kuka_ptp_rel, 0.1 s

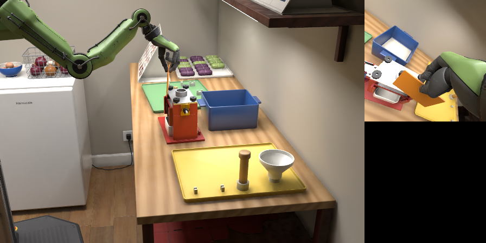R joints 39 14 90 -95 11, 635 -291 302, -4 -6 -100, 95 -32 -2, 0, tips 15 39 124, 24 53 125, 7 52 125, -10 43 55. Torso joints 898. Base. Camera 102 -1749 763, 34 85 -40, 93 -38 -1

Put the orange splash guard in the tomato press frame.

PTP_REL {A1 -0.83, A2 -1.15, A3 -0.76, A4 1.96, A5 -1.43}
